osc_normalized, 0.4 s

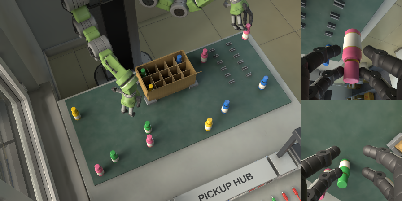R 583 -133 158, 0 -1 -100, -69 73 -1, 31, tips 19 -23 146, 18 23 147, -18 23 147, -18 -23 147. L 416 557 221, 48 21 -85, -40 92 0, 30, tips 18 23 146, 18 -23 146, -18 -17 147, -18 18 147. Base. Camera 1333 -285 1647, -45 15 -88, 39 92 -4

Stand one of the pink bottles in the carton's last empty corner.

[0.000, 0.000, 0.000, 0.000, 0.000, 0.000, 0.51, 0.000, 0.000, 0.000, 0.000, 0.000, 0.000, 0.000, 0.000, 0.000, 0.000, 0.000, 0.000, 0.394, -0.400, 0.068, 0.007, -0.006, 0.112, 0.52, 0.000, 0.000, 0.000, 0.000, 0.000, 0.000, 0.000, 0.000, 0.000, 0.000, 0.000, 0.000, 0.000, 0.000, 0.000]
